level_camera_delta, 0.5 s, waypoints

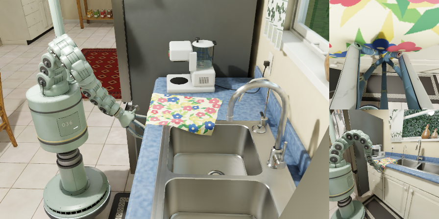R -102 906 1307, 72 69 -2, -58 59 -56, 16, tips 0 -27 188, 8 -3 193, 4 6 194, -5 7 195, -5 -2 194. Camera 1707, -1 49 87, 100 2 0

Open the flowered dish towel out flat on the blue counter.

R492494492500503500510t500507499i474508487m483476486r518476485l527509485
